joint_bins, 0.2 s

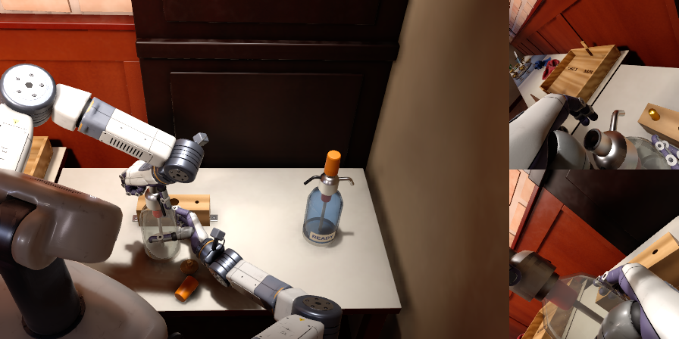R joints 57 15 -99 73 -132 -25 -77, 514 185 871, -33 94 0, 94 33 1, 92, tips 15 -9 124, 21 101 126, 4 94 127, -12 95 123, -28 104 102. L joints 116 21 -124 104 95 -104 161, 498 197 985, 1 13 -99, -3 -99 -13, 90, tips 15 13 123, 23 -92 125, 6 -93 125, -10 -40 66, -21 -39 60. Torso joints 676. Base. Camera -170 -382 1884, 66 30 -69, 44 -90 4

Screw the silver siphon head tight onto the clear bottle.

128 128 128 128 128 128 128 204 128 128 128 128 128 128 128 128 128 128 128 128 128 128 128 124 132 133 123 133 134 131 213 128 119 130 128 127 128 128 127 128 128 128 128 128 128 127 128 128 128 128
